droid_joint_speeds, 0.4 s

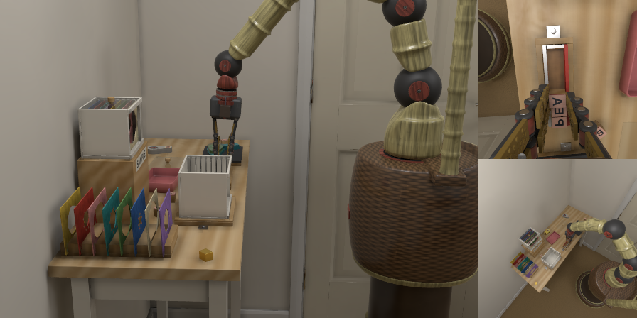R joints 6 14 33 94 1 36 -101, 585 -56 84, 6 0 -100, 100 7 6, 23. Torso joints 244. Camera 351 1686 594, 10 -95 -29, -99 -11 1

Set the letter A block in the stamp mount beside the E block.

[0.01, 0.11, -0.02, -0.08, -0.03, 0.09, 0.03, 0.87, 0.000]
